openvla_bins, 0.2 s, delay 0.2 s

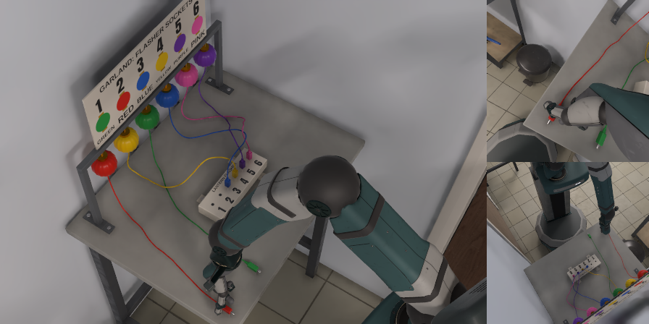R -26 309 1585, 42 79 45, -61 -12 79, 0, tips 59 47 115, 20 45 120, 6 34 76. Camera 1501, 1 -57 -82

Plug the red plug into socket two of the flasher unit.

128 129 130 127 128 128 0 128 128 128 128 128 128 128 128 128
